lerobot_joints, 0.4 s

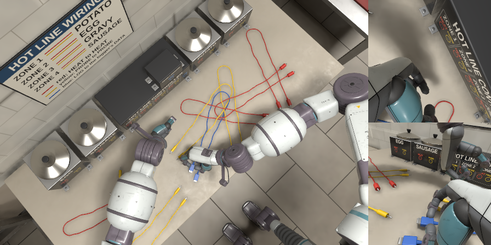R joints 73 52 -88 126 -161 50 -90, 548 -27 23, -2 40 -91, 98 17 5, 2, tips 24 41 133, 32 73 136, 9 55 80. L joints 92 30 -90 93 -101 55 -29, 736 -98 84, 8 -89 -45, -12 -46 88, 14, tips 24 -34 133, 26 -83 135, 8 -54 93. Torso joints 500. Base. Camera 539 7 1260, 13 -12 -98, -73 -68 -2
{"right_j1.pos": 73.1, "right_j2.pos": 52.4, "right_j3.pos": -87.8, "right_j4.pos": 126.1, "right_j5.pos": -161.3, "right_j6.pos": 49.7, "right_j7.pos": -90.2, "right_grip.pos": 2, "right_thumb_x.pos": 24.4, "right_thumb_y.pos": 41.1, "right_thumb_z.pos": 132.7, "right_index_x.pos": 32.1, "right_index_y.pos": 73.0, "right_index_z.pos": 136.2, "right_middle_x.pos": 8.5, "right_middle_y.pos": 54.6, "right_middle_z.pos": 79.6, "left_j1.pos": 92.5, "left_j2.pos": 30.4, "left_j3.pos": -90.1, "left_j4.pos": 93.3, "left_j5.pos": -101.1, "left_j6.pos": 55.1, "left_j7.pos": -28.6, "left_grip.pos": 12, "left_thumb_x.pos": 24.1, "left_thumb_y.pos": -34.4, "left_thumb_z.pos": 133.0, "left_index_x.pos": 25.8, "left_index_y.pos": -82.6, "left_index_z.pos": 135.0, "left_middle_x.pos": 8.4, "left_middle_y.pos": -54.4, "left_middle_z.pos": 92.8, "t1.pos": 499.9, "forward.pos": 0.0, "left.pos": 0.0, "turn_left.pos": 0.0}

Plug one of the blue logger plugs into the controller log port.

{"right_j1.pos": 76.8, "right_j2.pos": 54.6, "right_j3.pos": -81.4, "right_j4.pos": 132.7, "right_j5.pos": -157.1, "right_j6.pos": 65.2, "right_j7.pos": -81.7, "right_grip.pos": 0, "right_thumb_x.pos": 25.4, "right_thumb_y.pos": 51.7, "right_thumb_z.pos": 128.3, "right_index_x.pos": 29.4, "right_index_y.pos": 61.1, "right_index_z.pos": 129.7, "right_middle_x.pos": 8.5, "right_middle_y.pos": 55.6, "right_middle_z.pos": 77.5, "left_j1.pos": 92.4, "left_j2.pos": 30.3, "left_j3.pos": -90.1, "left_j4.pos": 93.2, "left_j5.pos": -101.1, "left_j6.pos": 55.1, "left_j7.pos": -28.7, "left_grip.pos": 11, "left_thumb_x.pos": 23.9, "left_thumb_y.pos": -34.1, "left_thumb_z.pos": 133.1, "left_index_x.pos": 25.2, "left_index_y.pos": -82.2, "left_index_z.pos": 135.1, "left_middle_x.pos": 8.4, "left_middle_y.pos": -54.4, "left_middle_z.pos": 92.8, "t1.pos": 500.0, "forward.pos": -0.3, "left.pos": 0.0, "turn_left.pos": 0.0}
